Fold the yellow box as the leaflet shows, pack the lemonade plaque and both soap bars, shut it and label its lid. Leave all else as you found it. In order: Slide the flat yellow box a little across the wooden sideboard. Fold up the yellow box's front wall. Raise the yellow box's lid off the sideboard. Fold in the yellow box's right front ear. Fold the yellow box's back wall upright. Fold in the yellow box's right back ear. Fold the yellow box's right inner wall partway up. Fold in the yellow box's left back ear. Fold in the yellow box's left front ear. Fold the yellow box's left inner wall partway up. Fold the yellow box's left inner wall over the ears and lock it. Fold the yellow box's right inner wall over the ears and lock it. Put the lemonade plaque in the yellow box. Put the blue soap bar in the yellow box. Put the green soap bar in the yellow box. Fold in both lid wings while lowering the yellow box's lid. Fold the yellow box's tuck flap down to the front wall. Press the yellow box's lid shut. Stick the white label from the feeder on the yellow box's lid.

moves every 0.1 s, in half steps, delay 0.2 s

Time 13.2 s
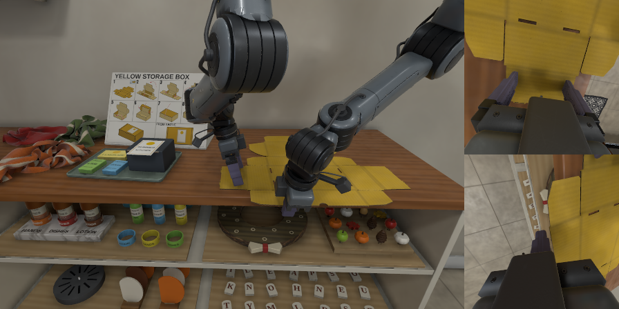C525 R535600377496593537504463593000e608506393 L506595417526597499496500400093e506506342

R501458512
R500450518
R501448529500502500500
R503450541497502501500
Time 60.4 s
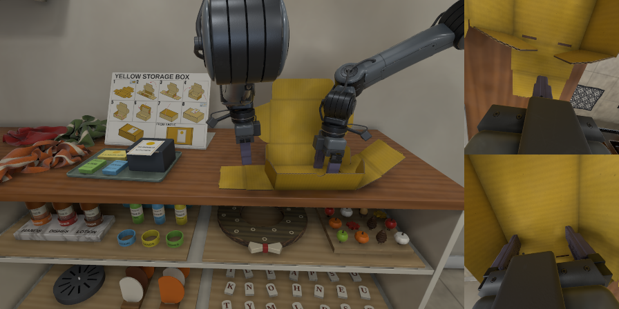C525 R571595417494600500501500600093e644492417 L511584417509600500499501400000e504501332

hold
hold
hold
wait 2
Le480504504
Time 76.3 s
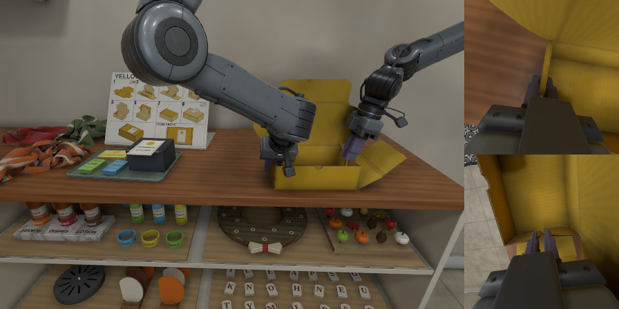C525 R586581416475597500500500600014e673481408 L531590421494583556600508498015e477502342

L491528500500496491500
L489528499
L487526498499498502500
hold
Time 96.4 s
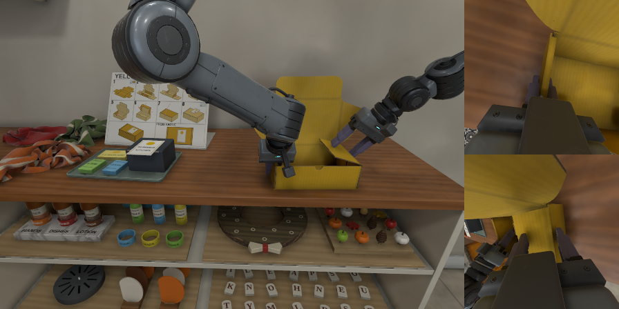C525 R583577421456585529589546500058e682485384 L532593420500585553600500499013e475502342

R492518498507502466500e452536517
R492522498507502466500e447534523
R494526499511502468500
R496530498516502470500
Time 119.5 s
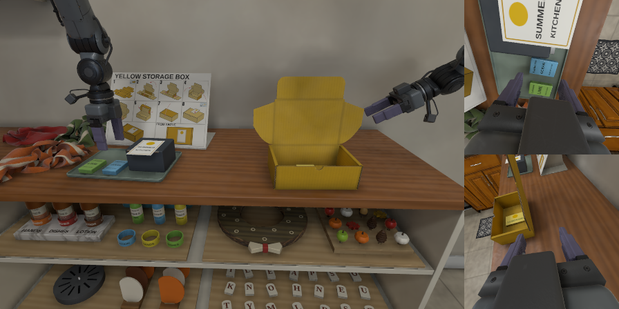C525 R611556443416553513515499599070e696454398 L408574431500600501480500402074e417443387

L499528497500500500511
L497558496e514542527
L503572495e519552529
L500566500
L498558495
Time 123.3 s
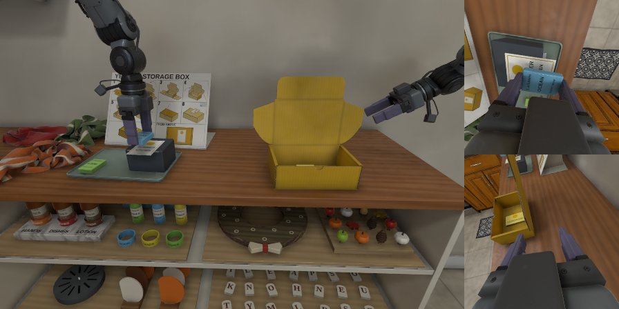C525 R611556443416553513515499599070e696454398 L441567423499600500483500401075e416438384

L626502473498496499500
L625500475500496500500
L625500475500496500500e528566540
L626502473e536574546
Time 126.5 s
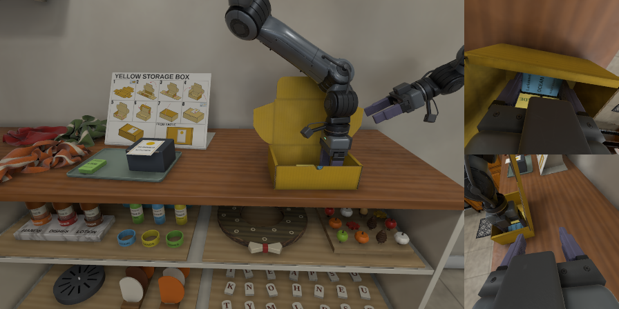C525 R611556443416553513515499599070e696454398 L574595416500600500497500400075e512486433

L497504501502498501511
hold
hold
hold
hold
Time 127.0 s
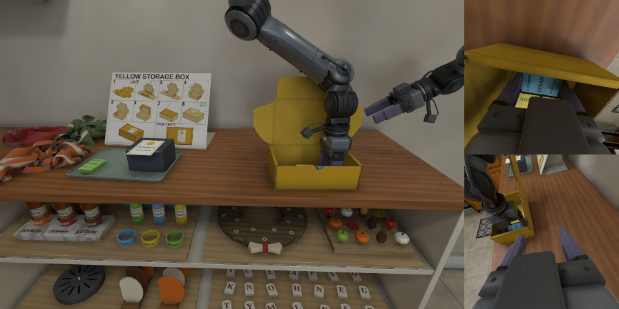C525 R611556443416553513515499599070e696454398 L574595416500600500498500400075e512486433

hold
L501494498
L501466498
L499434497
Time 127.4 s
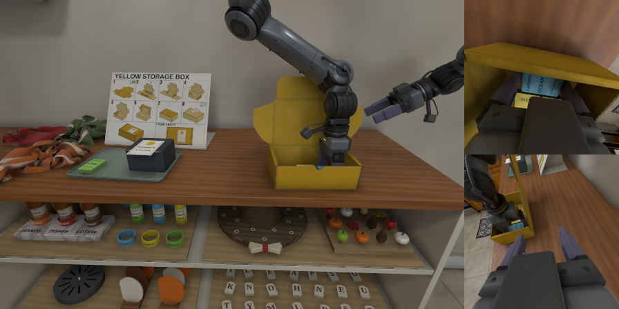C525 R611556443416553513515499599070e696454398 L574595416500600501498501400086e512486433

L497412496e484470530
L486406493
L444428491499502502500
L399458489
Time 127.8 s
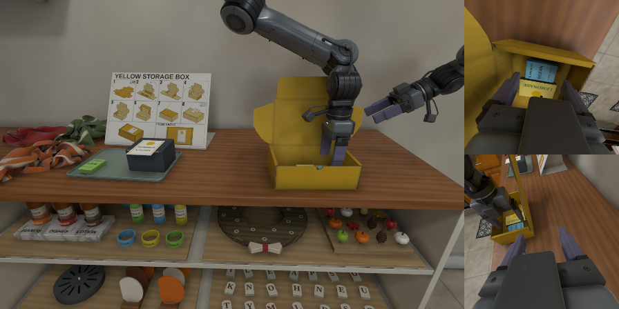C525 R611556443416553513515499599070e696454398 L573577415500600501498501400086e508480438

L374478486499504502500e384478511
L372484486498504499500e377470503
L372486486e373466493
L371486487500504500500
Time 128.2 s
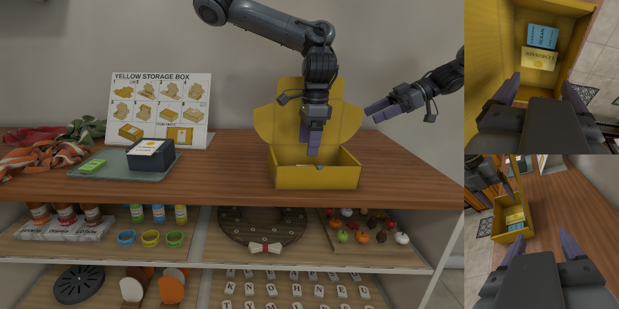C525 R611556443416553513515499599070e696454398 L548570413500600501496501400086e484475441

L371488492
L370490498499504502500
L370494507e373438442
L371498514500502500500e381430430
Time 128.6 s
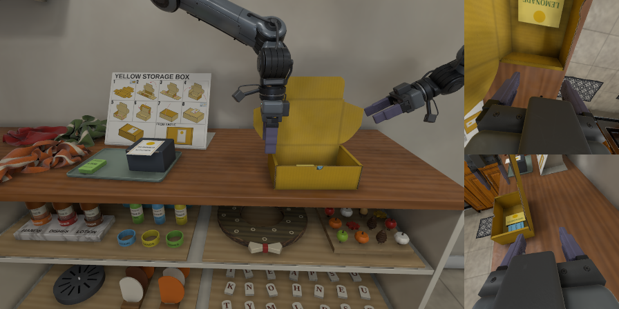C525 R611556443416553513515499599070e696454398 L523568412500600501494501400086e462468437

L373500520500504500500e386434413
L373500520e400444395
L371500520500504500500e418444397
L370500518500504500500e437442408
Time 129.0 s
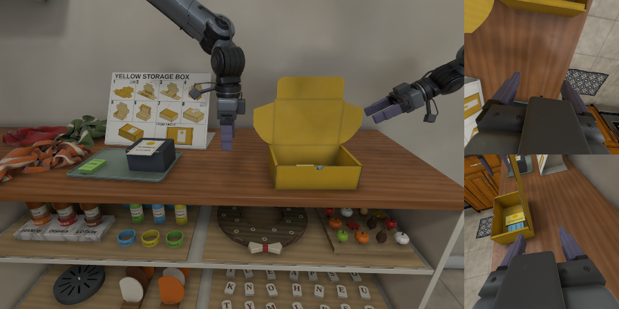C525 R611556443416553513515499599070e696454398 L492567416499600500491500400086e430452415

L371500520500504500500
L372498521500504500500
L372498521
L372500519502504501500
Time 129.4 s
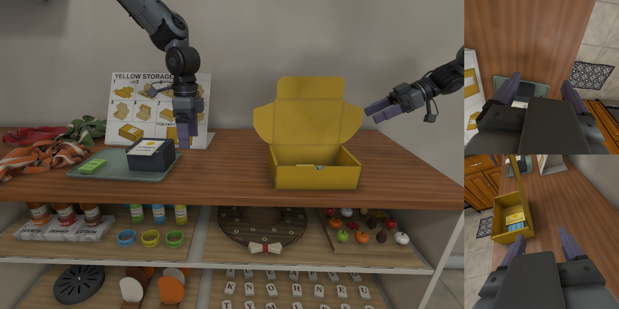C525 R611556443416553513515499599070e696454398 L463567420500600500488500401086e419440397

L373500520
L373500520500504500500
L373498520
L372498521499502502500
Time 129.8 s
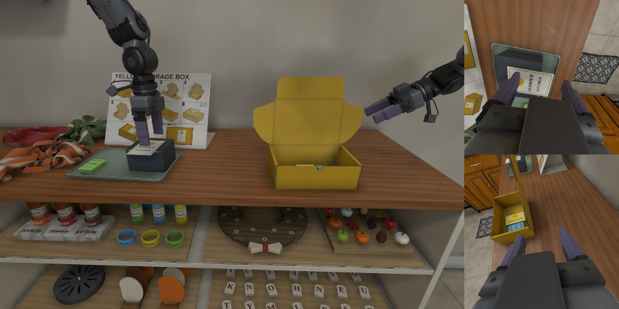C525 R611556443416553513515499599070e696454398 L435567425500600500485500401086e416435387

L373500520499504502500
L373500520502504501500
L373500520502504501500
L382504519e510518540
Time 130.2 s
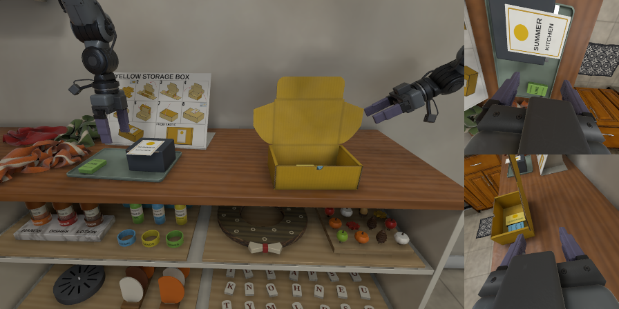C525 R611556443416553513515499599070e696454398 L407567430500600500483500401086e416435387

L420526515499502502500
L461544508
L489536499500502500500
L498514499
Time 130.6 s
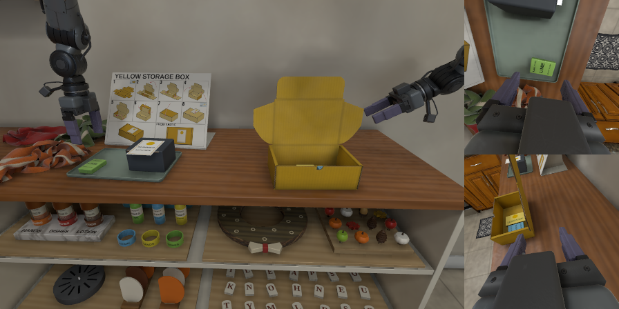C525 R611556443416553513515499599070e696454398 L389572433500600500481500402086e419442397

hold
L500500500
hold
hold
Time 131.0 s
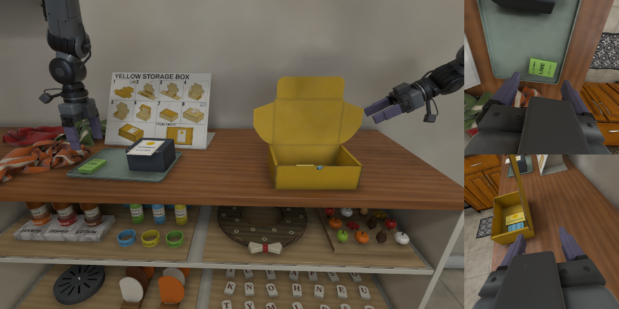C525 R611556443416553513515499599070e696454398 L389574433500600500480500402086e420443398

hold
L498530499
L496558500500498500500
L498570499
L497568501
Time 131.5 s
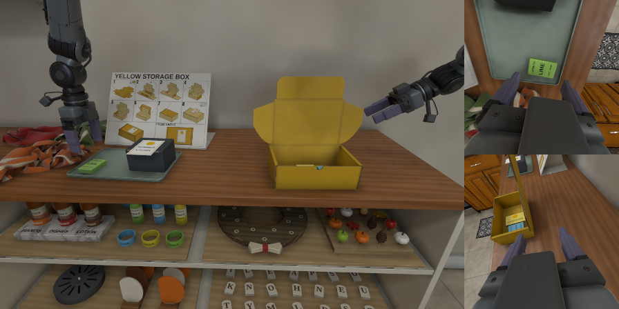C525 R611556443416553513515499599070e696454398 L388580433500600500481500402086e422449401

L498560499
L500546500
L500526500
hold
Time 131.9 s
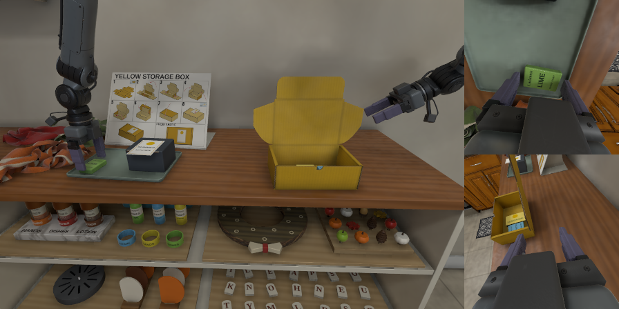C525 R611556443416553513515499599070e696454398 L388593433500600500481500402086e430463405

hold
hold
hold
hold
hold
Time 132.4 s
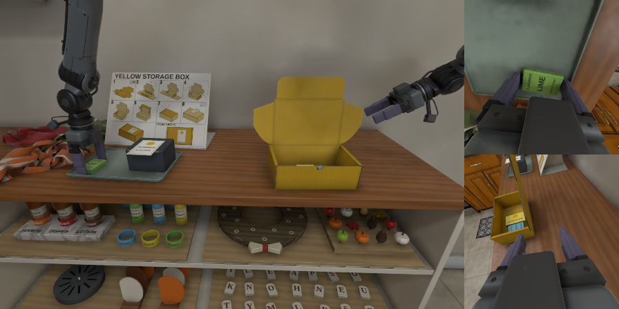C525 R611556443416553513515499599070e696454398 L388594433500600500481500402086e431464405

L500500500500500500497
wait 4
L500500500500500500497
hold
L500500500500500500497
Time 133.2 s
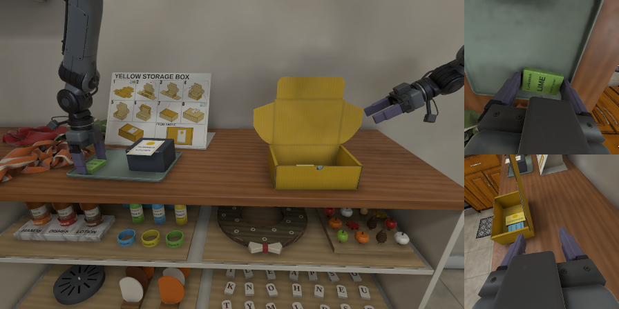C525 R611556443416553513515499599070e696454398 L388594433500600500481500402080e431464405

hold
L500500500500500500497
hold
L498500499500500500497
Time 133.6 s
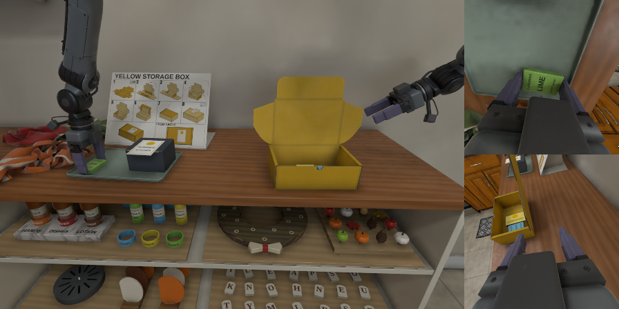C525 R611556443416553513515499599070e696454398 L388594433500600500481500402075e431464405

hold
hold
L500482500
L500448500
L497418501
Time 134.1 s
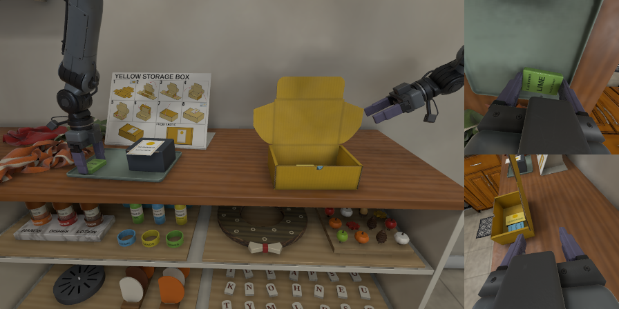C525 R611556443416553513515499599070e696454398 L388593432500600500481500402074e429463405

L497404501
L520408496500498500500
L552422489
L586448483498498499500
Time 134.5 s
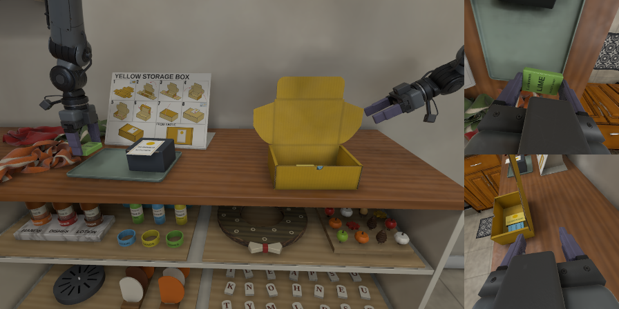C525 R611556443416553513515499599070e696454398 L389573432499600501482501402074e419443397

L611480480498496499500
L626498478
L629502475501496498500
L629502475501496498500
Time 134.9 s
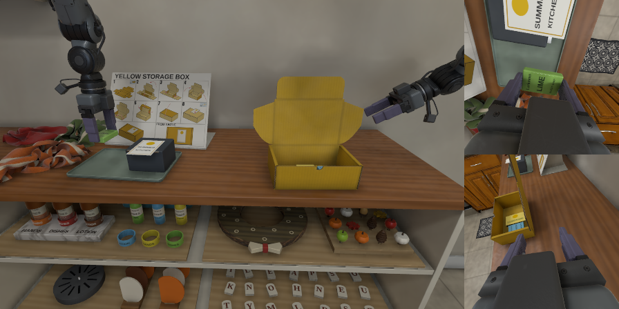C525 R611556443416553513515499599070e696454398 L411567428499600500484500401074e416435386

L629502475499496497500
L629502475498496499500
L627500476500496500500
L627500476501496498500
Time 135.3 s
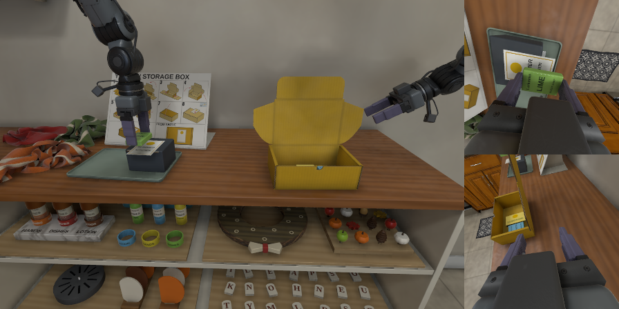C525 R611556443416553513515499599070e696454398 L440567422499600500487500401074e416435386

L627500474501496498500e514528549
L627502474498496499500
L628500479
L627502474498496499500
